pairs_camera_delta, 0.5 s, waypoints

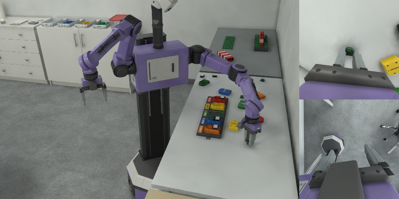R -270 5 1490, 5 87 48, -95 19 -24, 94. L 516 215 1567, 5 88 48, -41 -42 81, 25. Base. Camera 1778, -5 -87 -48

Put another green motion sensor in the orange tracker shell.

R: position x=+0 y=+0 z=+0 | L: position x=-71 y=-67 z=+18 rotation rx=+0.9 ry=+13.4 rz=+7.6 grip=-25 | base forward=+0 left=+0 turn_left=+0.0
